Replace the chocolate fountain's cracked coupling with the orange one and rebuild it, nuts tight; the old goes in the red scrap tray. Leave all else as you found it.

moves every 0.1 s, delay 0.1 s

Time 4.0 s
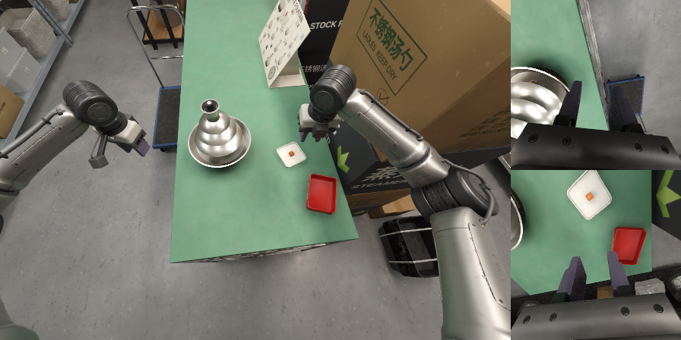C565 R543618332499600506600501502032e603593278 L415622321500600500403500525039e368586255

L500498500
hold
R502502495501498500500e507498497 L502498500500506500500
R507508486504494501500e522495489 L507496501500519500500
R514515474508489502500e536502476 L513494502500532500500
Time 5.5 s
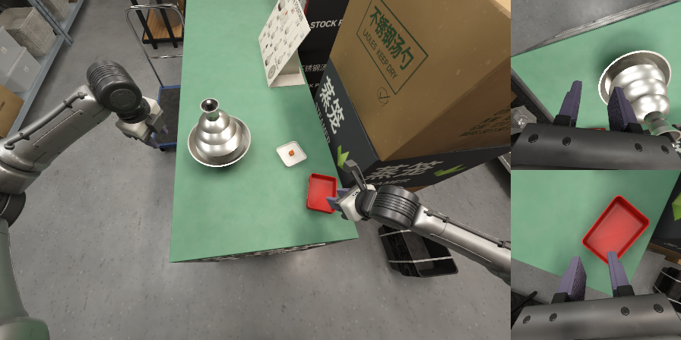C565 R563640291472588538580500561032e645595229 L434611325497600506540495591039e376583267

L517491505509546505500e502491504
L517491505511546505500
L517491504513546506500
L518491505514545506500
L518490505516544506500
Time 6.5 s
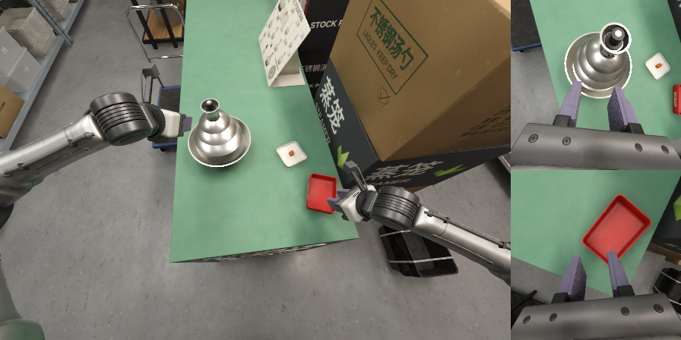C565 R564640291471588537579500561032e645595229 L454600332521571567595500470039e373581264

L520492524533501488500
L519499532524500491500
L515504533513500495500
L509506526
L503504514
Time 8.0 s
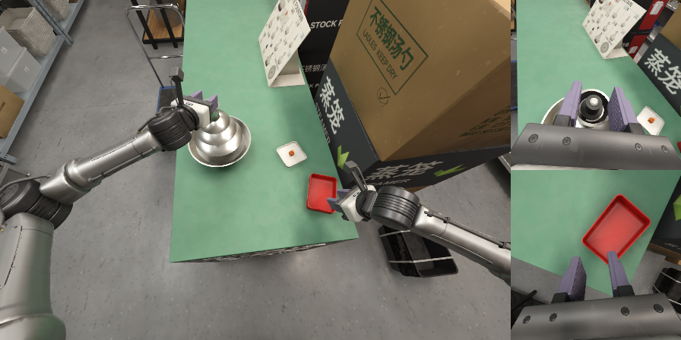C565 R564640291471588537579500561032e645595229 L467605357530532590595500468039e385598270

hold
hold
hold
L499500500
hold
L499500500
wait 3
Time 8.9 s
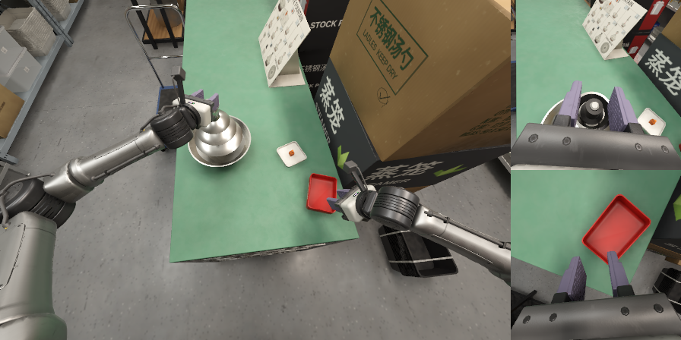C565 R564640291471588537579500561032e645595229 L467606358530532590595500468039e386598271

L500500500500500500461
hold
hold
hold
hold
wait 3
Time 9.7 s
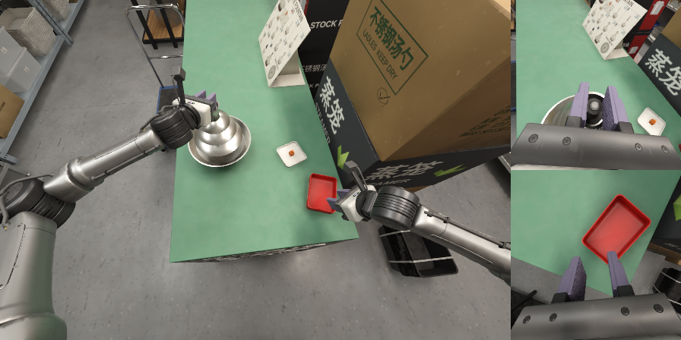C565 R564640291471588537579500561032e645595229 L467606358530532590595500468022e387598271

L500495500
L500488500
L505480502
L514474504499499500500
L531479508500497500500
L552493514501495498500
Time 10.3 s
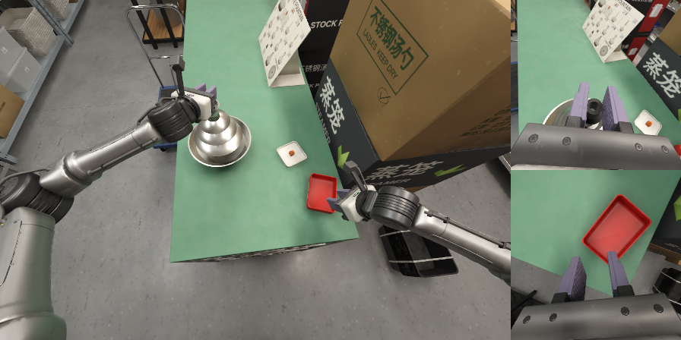C565 R564641291471588537579500561032e645595229 L469599359528534590595501470022e388594274

L558518516500493499500
L551537513500493500500
R499500499 L542551510500493500500
L538558509500492500500
L538559509500492500500
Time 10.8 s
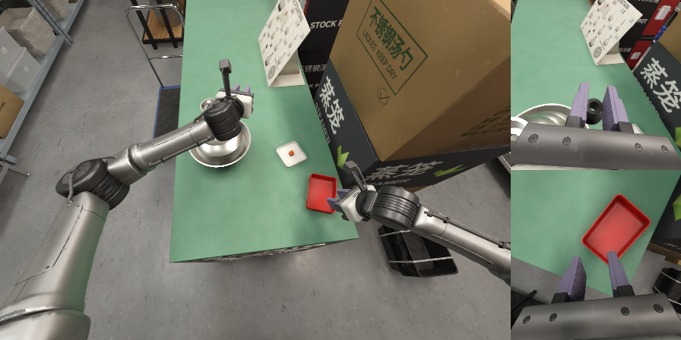C565 R564640291471588537579500561032e645595229 L494609366519533592598499480022e414603284

L538559509500493500500
L534558508500494500500
L527558506500495501500
L518557503500497501500
L509555501500498500500
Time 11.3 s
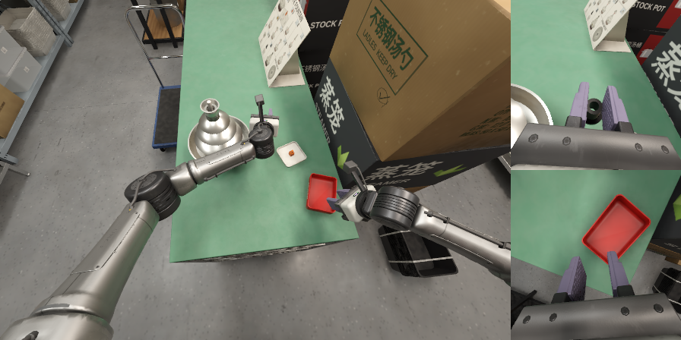C565 R564640291471588537579500561032e645595229 L512639372508533594600500492022e441616283

L503551499
L500547499
L499539499
L499526500
L500515500
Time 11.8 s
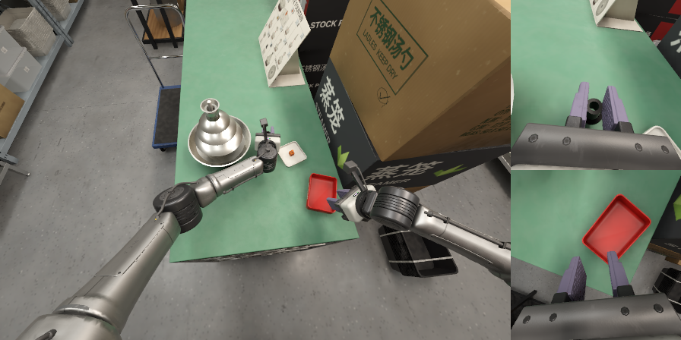C565 R564640290471588537579500561032e645595229 L515664372506532594600500494022e454623277

hold
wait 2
L499500500500500500540
L500500500500500500540
L500500500500500500540
L500500500500500500540
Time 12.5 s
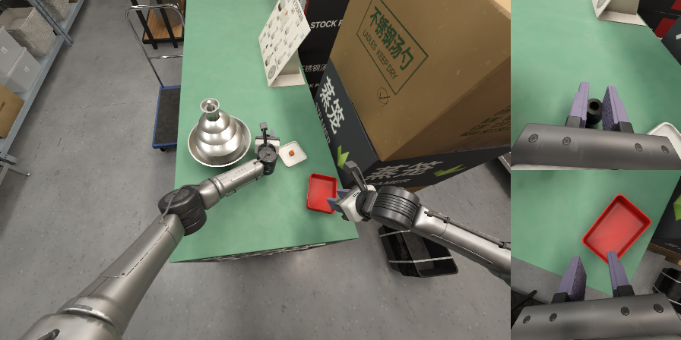C565 R564640291471588537579500561032e645595229 L515668372506533594600500494022e456624276

L500500500500500500540
L500500500500500500540
L500500500500500500537
hold
hold
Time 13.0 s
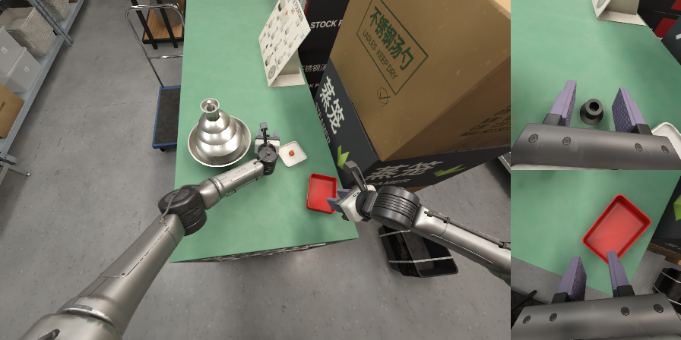C565 R564640291471588537579500561032e645595229 L515668372506533594600500494057e456624276

hold
hold
hold
L500498499
L499487496
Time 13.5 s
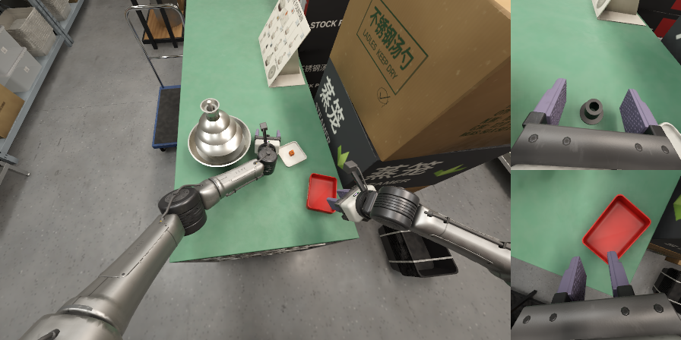C565 R564640291471588537579500561032e645595229 L515668372506533594600500494076e456624276

L499474491
L497461484500502500500
L496454476500504500500
L493449467500507500500
L492446461500509500500
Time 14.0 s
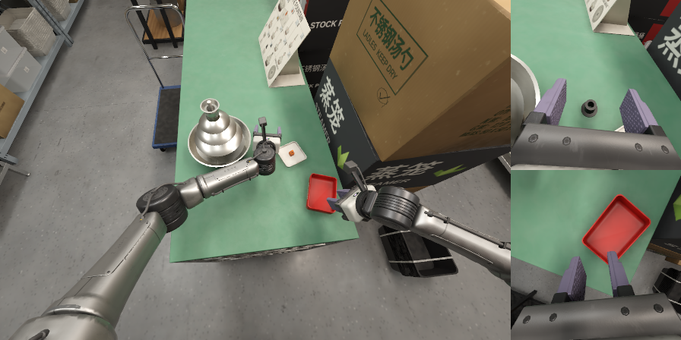C565 R564640291471588537579500561032e645595228 L514650363510533594599500490076e443624277

L489445458500510500500e453486504
L486446458500510500500e455482503
L477449461501509500500
L466452465500508500500
L454459472500506500500
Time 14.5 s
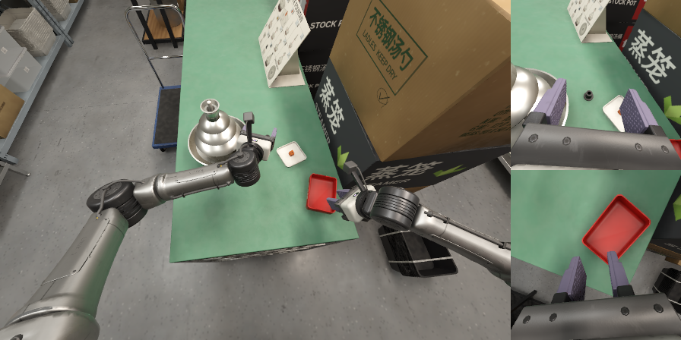C565 R564641291471588537579500561032e645595228 L505622341526533591596500473076e418617278

L444464480500504500500
L437473487500502500500
L434478493
L434482498
L440484505
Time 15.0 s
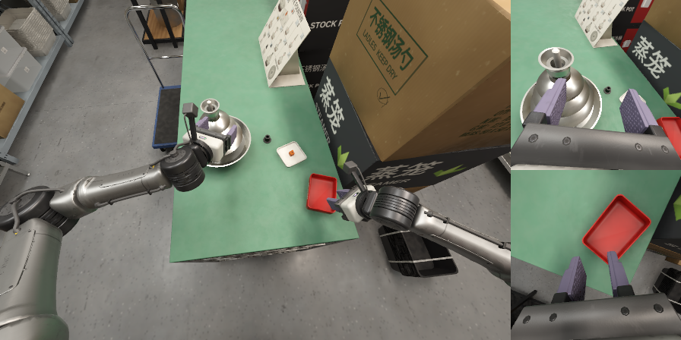C565 R564641290471588537579500561032e645595228 L475607332530533589595500468076e386604267

L463491522
L490498537
L507502538
L509503529
L505502516
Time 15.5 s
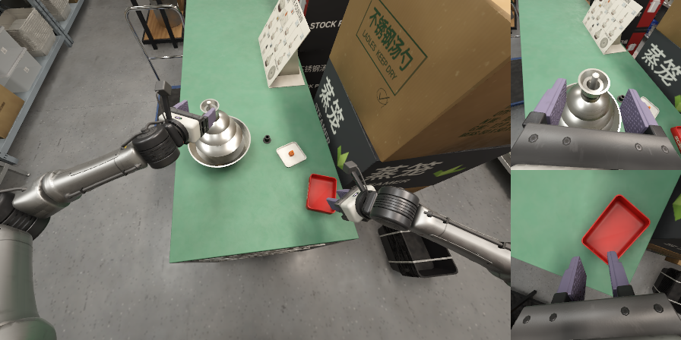C565 R564640291471588537579500561032e645595228 L463604346531533589595500468076e377596263

hold
hold
hold
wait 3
L501501500
hold
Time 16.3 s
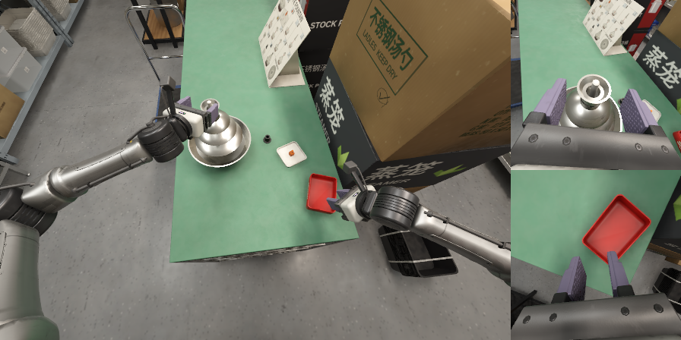C565 R564641291471588537579500561032e645595229 L464604348530533589595500468076e380596265

hold
hold
L502504507
L505509515
L507511518
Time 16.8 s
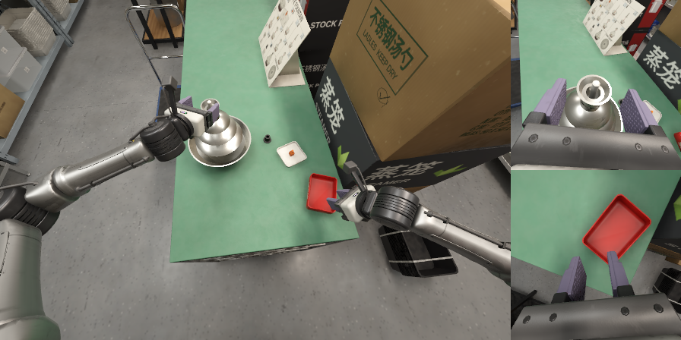C565 R564641290471588537579500561032e645595229 L465606350530533589595500468076e381597266

L507509517
L505507514
L504505511
L503503506
L501501502
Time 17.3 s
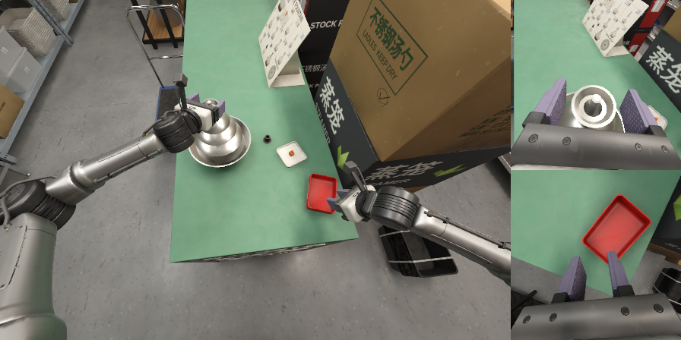C565 R564641291471588537579500561032e645595229 L468610358530533589595500468076e386599270

hold
L499500500
L500500500500500500460
L500500500500500500460
L500500500500500500460
L500500500500500500460
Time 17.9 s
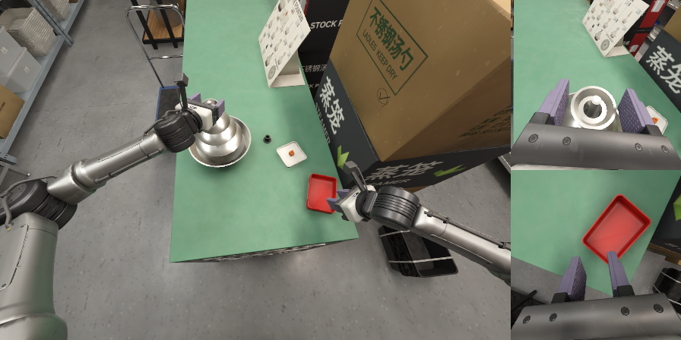C565 R564641291471588537579500561032e645595229 L468610358530533589595500468065e387599270

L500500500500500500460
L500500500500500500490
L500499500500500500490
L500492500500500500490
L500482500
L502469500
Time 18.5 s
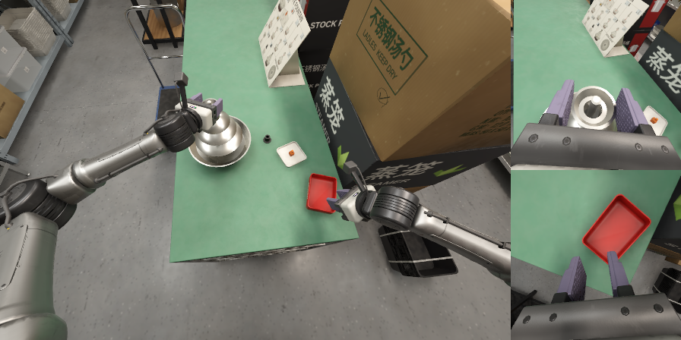C565 R564641290471588537579500561032e645595229 L468609358530533589595500468057e387598270

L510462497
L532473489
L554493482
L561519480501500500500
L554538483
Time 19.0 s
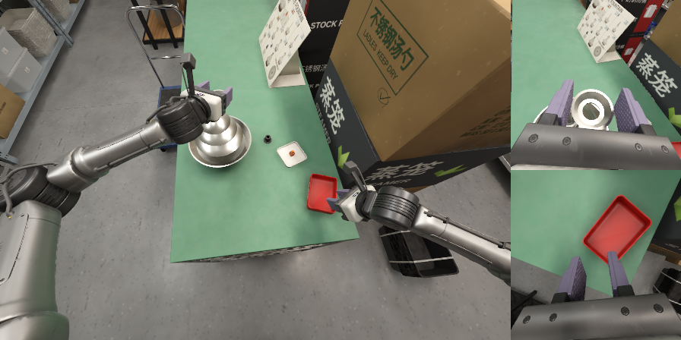C565 R563641291471588537579500561032e645595228 L480596354530533589595500468059e394594277

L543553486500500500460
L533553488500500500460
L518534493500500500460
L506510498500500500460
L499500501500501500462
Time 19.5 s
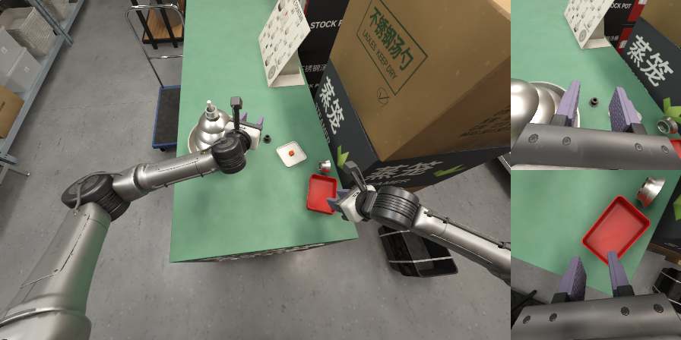C565 R564641290471588537579500561032e645595229 L501618348530532590595500468038e410610279

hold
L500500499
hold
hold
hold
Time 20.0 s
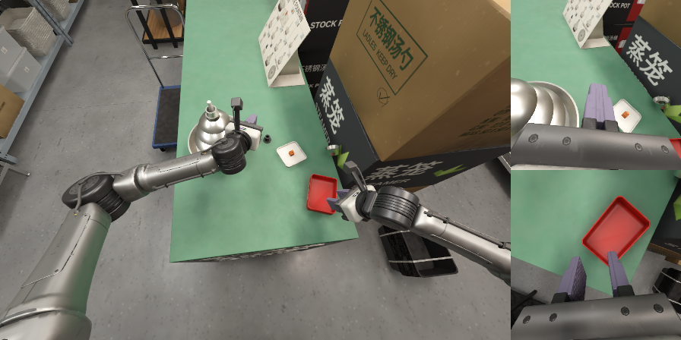C565 R564641291471588537579500561032e645595229 L501618348531532589595500467000e410610279

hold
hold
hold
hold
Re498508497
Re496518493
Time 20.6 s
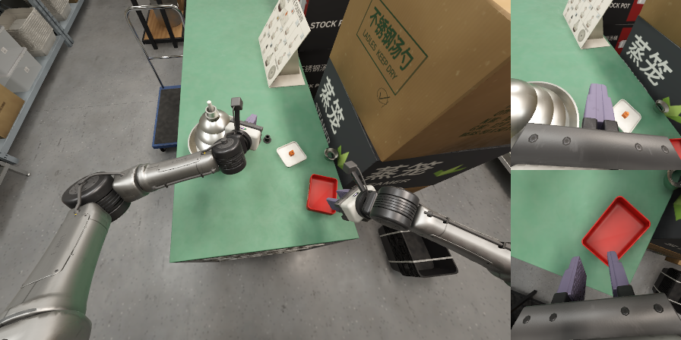C565 R564641291471588537579500561032e645595229 L501618348531532589595500467000e410610279

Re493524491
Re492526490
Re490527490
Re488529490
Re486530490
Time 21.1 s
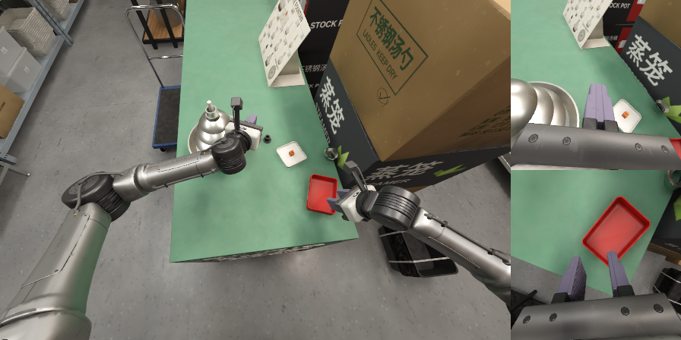C565 R564640290471588537579500561032e642606224 L501618348531532589595500467000e410610279

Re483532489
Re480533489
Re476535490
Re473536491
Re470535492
